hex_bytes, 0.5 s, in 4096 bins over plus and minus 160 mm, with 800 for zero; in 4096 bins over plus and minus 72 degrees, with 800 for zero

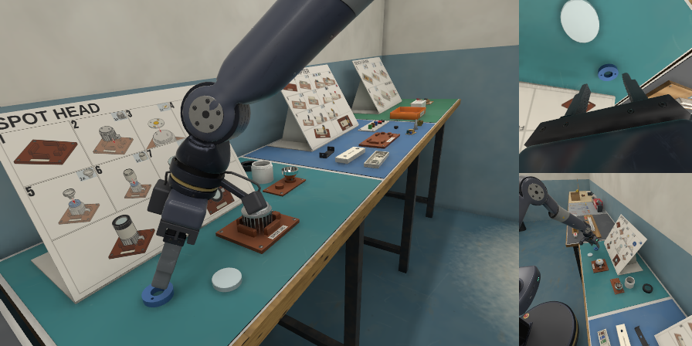R -153 256 359, -44 90 -4, 10 0 -100, 62. Base. Camera 308, -3 35 94, 100 8 0

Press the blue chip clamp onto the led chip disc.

7CA8658558078007F2703800800800
